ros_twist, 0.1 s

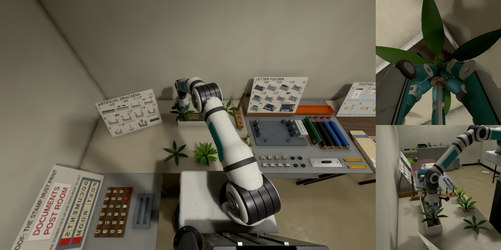R 714 227 172, 0 0 -100, 100 0 0, 18, tips 0 -17 147, 16 -6 146, 10 14 146, -10 14 146, -16 -5 146. Base. Head 0 57. Camera 14 189 1048, 54 0 -84, 0 -100 0

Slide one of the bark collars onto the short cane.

twist: {linear: {x: 0.000, y: 0.000, z: 0.000}, angular: {x: 0.00, y: 0.00, z: 0.00}}
gripper: {position: 0.019}
thumb: {thumb_x: 0.000, thumb_y: -0.010, thumb_z: -0.004}
index: {index_x: 0.000, index_y: 0.000, index_z: 0.000}
middle: {middle_x: 0.010, middle_y: 0.013, middle_z: 0.006}
ring: {ring_x: -0.010, ring_y: 0.001, ring_z: 0.000}
little: {little_x: -0.009, little_y: -0.002, little_z: -0.004}
cmd_vel: {linear: {x: 0.000, y: 0.000}, angular: {z: 0.00}}
head: {pan: 0.00, tilt: 0.00}
